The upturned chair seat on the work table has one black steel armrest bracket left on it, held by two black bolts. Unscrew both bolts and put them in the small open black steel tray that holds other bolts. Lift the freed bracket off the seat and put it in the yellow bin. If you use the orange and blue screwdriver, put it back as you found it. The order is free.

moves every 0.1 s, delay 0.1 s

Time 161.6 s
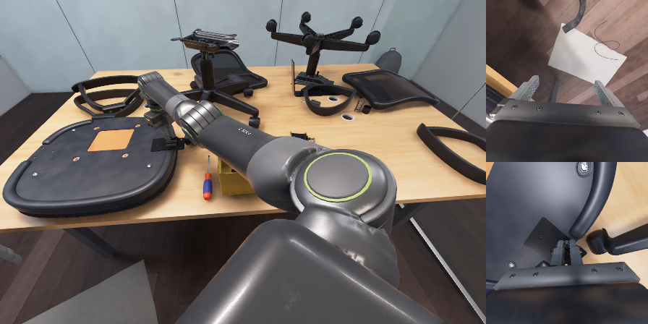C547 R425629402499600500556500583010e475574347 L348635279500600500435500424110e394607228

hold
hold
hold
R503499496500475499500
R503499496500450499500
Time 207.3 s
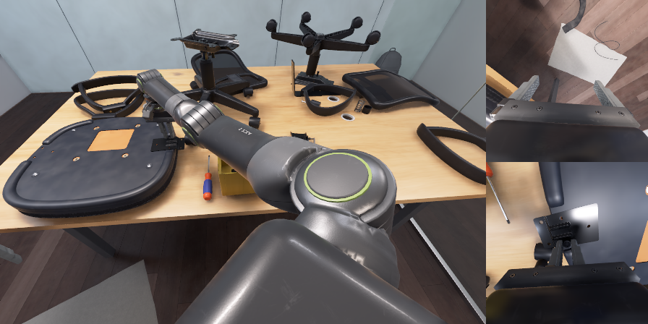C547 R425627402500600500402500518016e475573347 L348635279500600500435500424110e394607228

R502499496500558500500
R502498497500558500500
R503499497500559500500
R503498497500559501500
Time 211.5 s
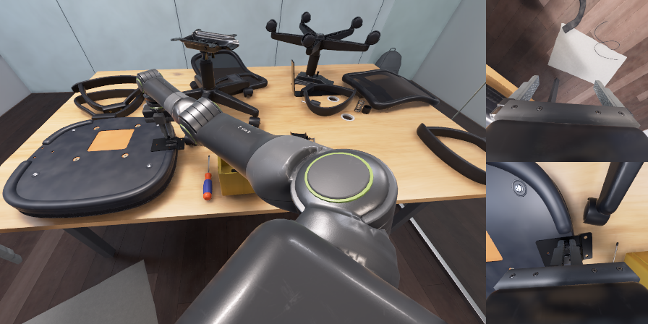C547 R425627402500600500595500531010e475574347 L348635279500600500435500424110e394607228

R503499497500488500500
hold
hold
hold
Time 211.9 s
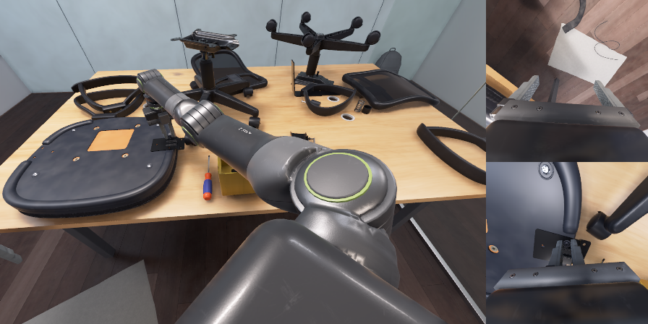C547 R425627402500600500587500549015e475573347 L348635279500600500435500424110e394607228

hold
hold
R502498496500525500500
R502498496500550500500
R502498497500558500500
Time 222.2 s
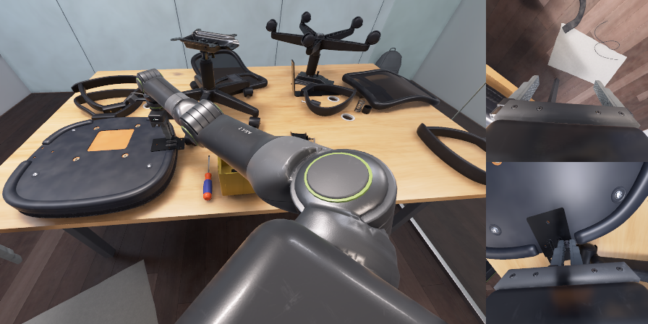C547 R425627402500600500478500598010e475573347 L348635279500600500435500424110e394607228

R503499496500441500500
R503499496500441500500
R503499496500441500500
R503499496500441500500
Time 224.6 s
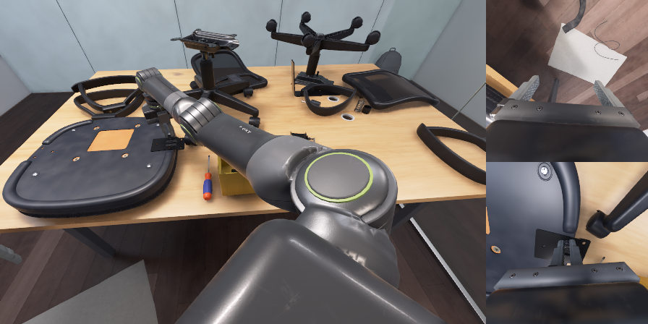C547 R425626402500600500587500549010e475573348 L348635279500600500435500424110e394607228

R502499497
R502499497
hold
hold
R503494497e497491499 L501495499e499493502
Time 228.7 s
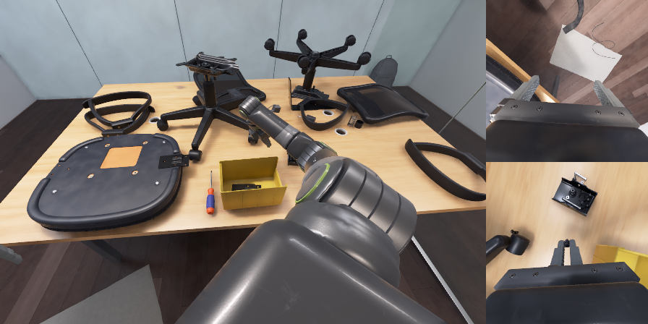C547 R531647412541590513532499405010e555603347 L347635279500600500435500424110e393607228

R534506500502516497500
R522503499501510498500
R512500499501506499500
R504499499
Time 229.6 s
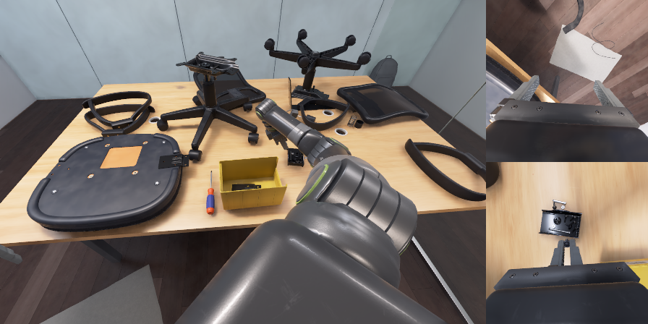C547 R545650413547588505510501400010e558601347 L347635279500600500435500424110e393607228

R526511507
R530517508
R527520507
R517522504
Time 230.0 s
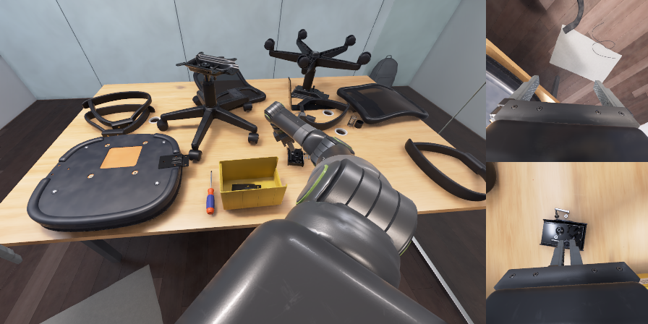C547 R556658417547588505510500400010e560600347 L347635279500600500435500424110e393607228

R506522501
R501517499
R500511498500500500514
hold
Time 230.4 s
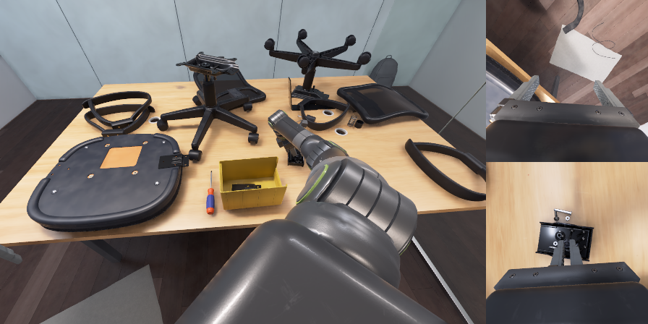C547 R558666417547588505510500400010e557603346 L347635279500600500435500424110e393607228

hold
hold
hold
hold
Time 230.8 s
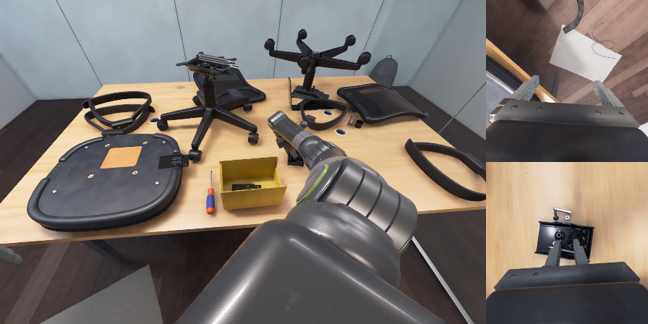C547 R558666417547588505510500400024e556603346 L347635279500600500435500424110e393607228

hold
R494483498
R486466497502501501540
R474460496507507504540
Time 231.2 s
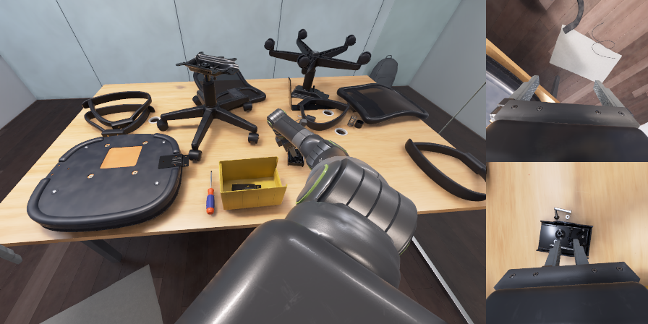C547 R555659417546588506509501400024e559601347 L347635279500600500435500424110e393607228

R462463494513515508540
R453473493519522511540
R450483493523527513540
R449487493525529515540
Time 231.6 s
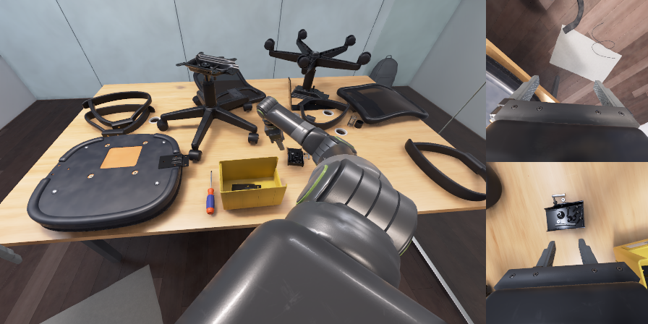C547 R536648415536591518477527407060e561600347 L347635279500600500435500424110e393607228

R449486494525529515531
R447486494524529516500
R444485493521530517500
R442485490514533519500
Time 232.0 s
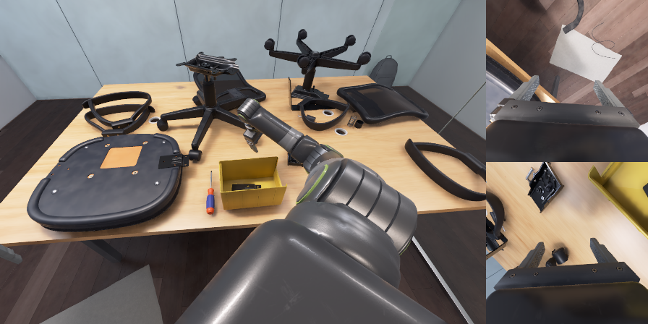C547 R512642413527589537433544441091e552607345 L347635279500600500435500424110e393607228

R440485488508536522500
R439485488504537525500
R439485488503536526500
R439485488503536526500 L501499498
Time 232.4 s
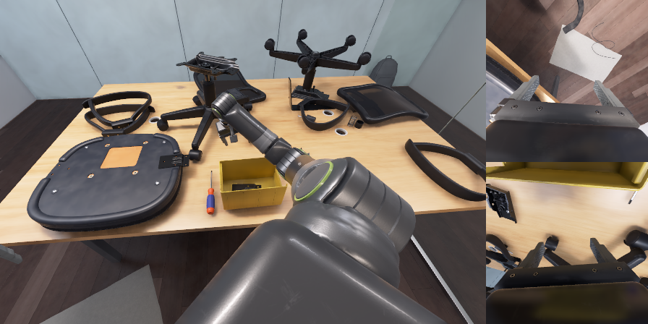C547 R485635408513593533402517491091e532610347 L348635279500600500435500424110e394607228

R439485488503537525500
R439484489502537522500
R440484489499537518500
R442485487494538513500
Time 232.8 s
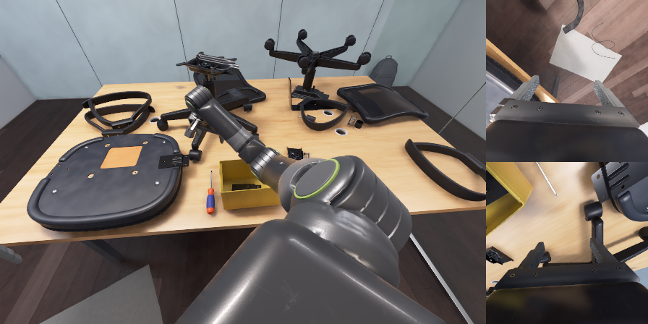C547 R458629404501595531413485546091e511609346 L348635279500600500435500424110e394607228

R444485486489539508500
R444485485487539506500
R446485485488538506500
R452486486489534506500
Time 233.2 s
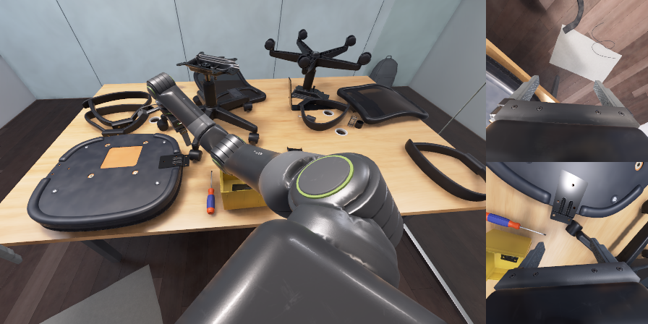C547 R434623398504599512456491589091e485592345 L348635279500600500435500424110e394607228

R459488488491529506500
R471492492494520504500
R484495495496512503500
R494497497
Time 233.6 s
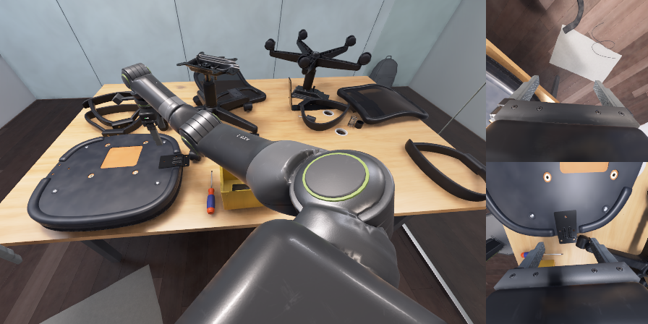C547 R420620395501600500487500599091e473576345 L348635279500600500435500424110e394607228

R500499498500501501500
hold
hold
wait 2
R503498498
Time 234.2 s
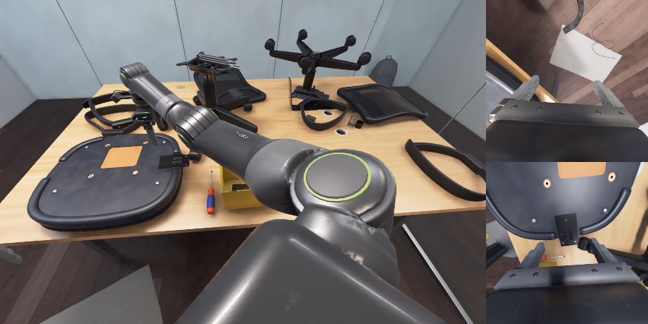C547 R419620395500600500488500599091e473575345 L348635279500600500435500424110e394607228

R504498498
hold
hold
R502500497
hold
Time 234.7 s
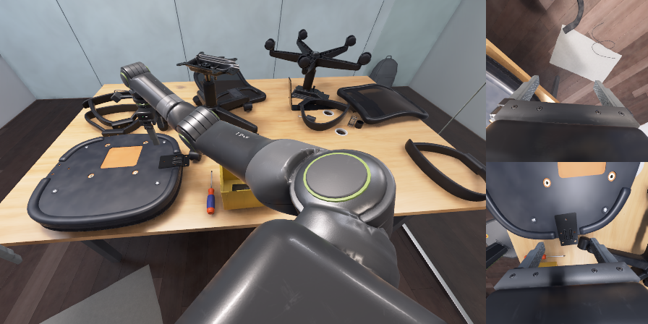C547 R419620395500600500488500599091e473576345 L348635279500600500435500424110e394607228

R502501497 L501501499
R502506498e496501499 L501507499e499505502
R502514498e496509499 L501515499e499514502
R502521498e496515499 L501522499e499519502
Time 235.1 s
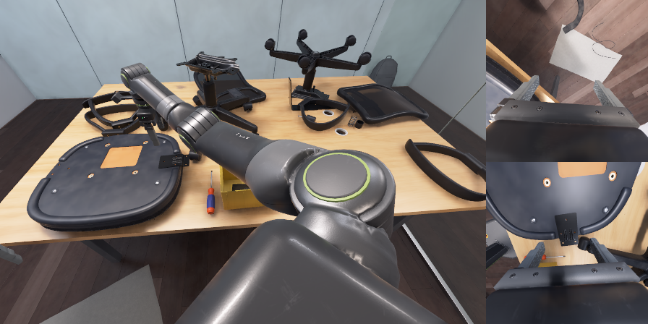C547 R419620395500600500488500599091e473578345 L348636279500600500435500424110e394609228

R501525498e497517499 L500525499e500520501
R502524498e497517499 L501524499e500520502
R502521497e497516499 L501521499e499519502
R502519498e497515499 L501519499e499518502
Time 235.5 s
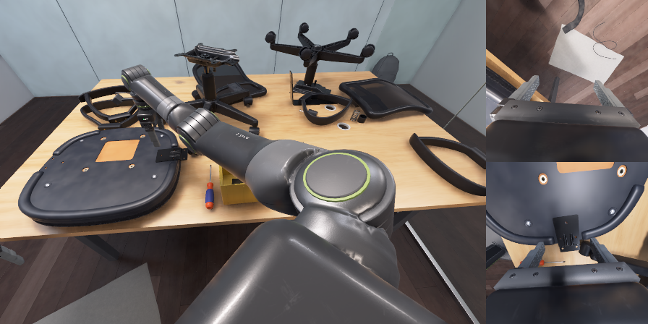C547 R419622395500600500488500599091e473578345 L348637279500600500435500424110e395609228

R502519498e497514499 L501518499e499518502
R502518498e497514500 L501518499e499517502
R502515498e497513500 L501516499e498516502
R502508498e497508500 L501509499e497511503
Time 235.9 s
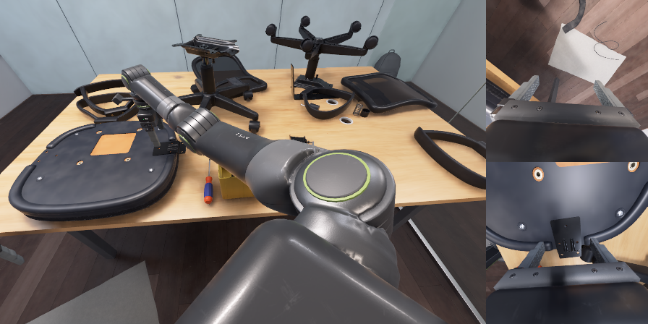C547 R419621395500600500488500599091e473578345 L348637279500600500435500424110e394609228

hold
hold
R502499497
hold
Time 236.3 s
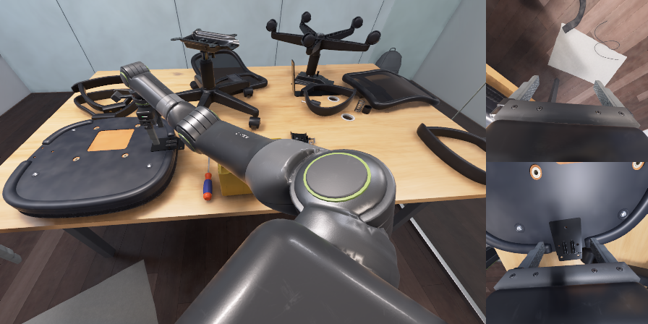C547 R419619395500600500488500599091e473576345 L348635279500600500435500424110e394607228

hold
R502510498500499500500
R502520498500497500500
R502523497500497500500
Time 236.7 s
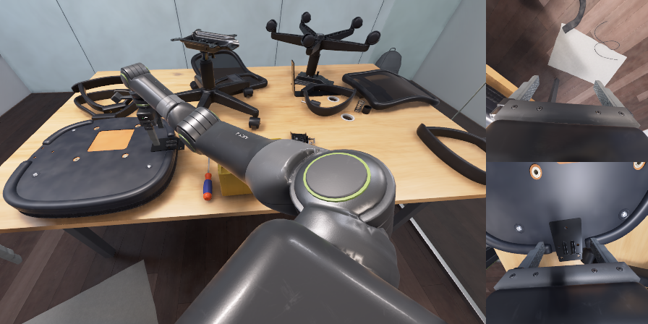C547 R419623395500600500487500599091e473577344 L348635279500600500435500424110e394607228

R501519498500498500500
R502514498
R502508498
R502504497
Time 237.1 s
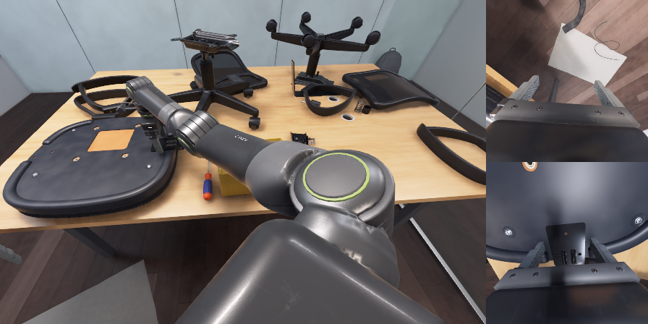C547 R419631395500600500484500599091e473578344 L348635279500600500435500424110e394607228

R502502498500500500460
R502502498500500500460 L500500500
R502502498500500500460
hold
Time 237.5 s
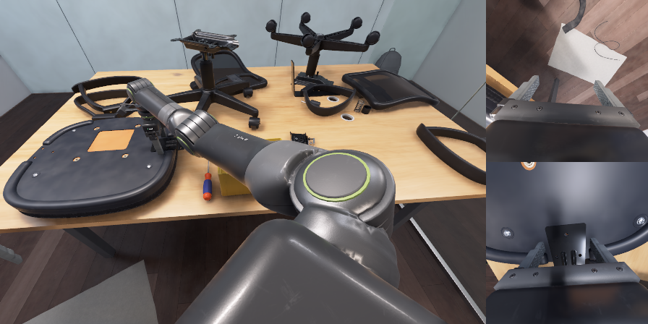C547 R419631395500600500484500599086e472577344 L348635279500600500435500424110e394607229

R503502497500500500460
R503502497500500500490
R503502497500500500490
R503502497500500500490
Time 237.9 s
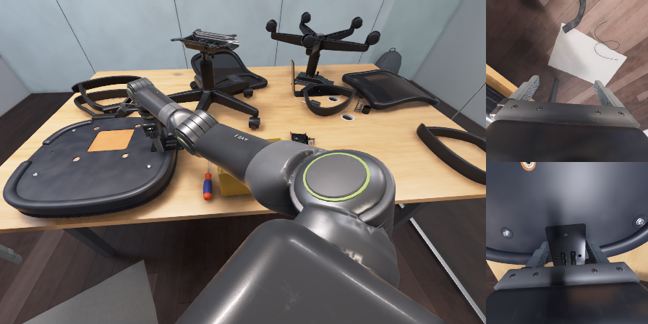C547 R419631395500600500484500599072e472577344 L348635279500600500435500424110e394607229

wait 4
R503500497 L501498499
R503495497e498492499 L501493499e499492502
R503487497e498483499 L501486499e499484502
R502478497e497475499 L501479499e499478502
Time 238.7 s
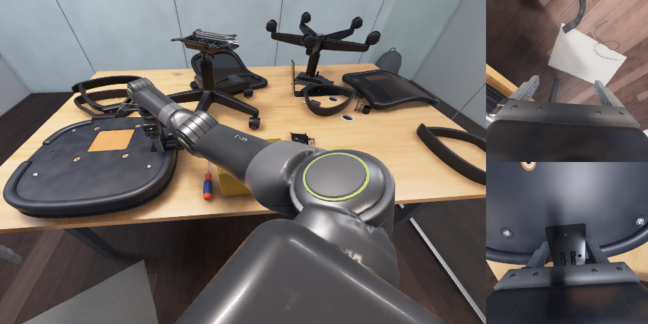C547 R419632395500600500484500599072e473577343 L348635279500600500435500424110e394606228

R502472496e497473500 L501474498e498475502
R503471497e497473500 L501473499e498475503
R503475498e497473500 L501477499e498476503
R502478498e496473500 L501480499e499478502
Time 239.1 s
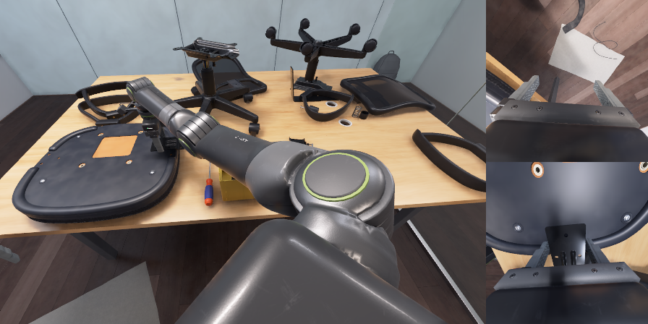C547 R419630395500600500484500599072e473578344 L348633279500600500435500424110e394606228

R502480497e496474499 L500482499e499478502
R502479497e496474499 L500481499e499478502
R502479497e496474499 L501481499e499478502
R503479497e496474499 L501481499e499478502
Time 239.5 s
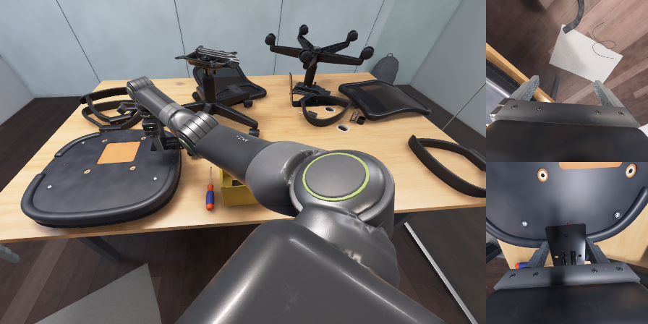C547 R419630395500600500484500599072e473577344 L348633279500600500435500424110e394605228

R503478497e497474499 L501479499e499477502
R503478497e496473499 L501478499e499477502
R502478497e496473499 L501479499e499477502
R502481497e496473499 L501483498e500479501
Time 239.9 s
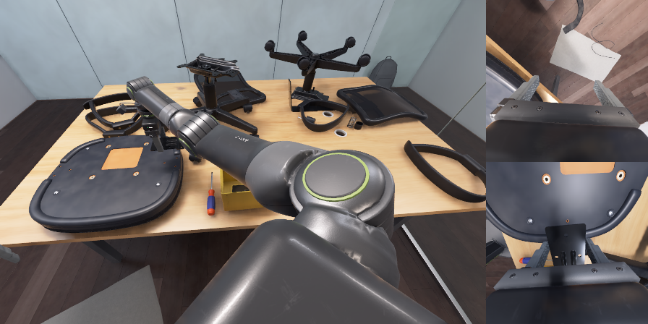C547 R419630395500600500484500599072e473577343 L348633279500600500435500424110e394605228

R502487497e495476499 L501489498e501482501
R503494497 L501495499
hold
hold
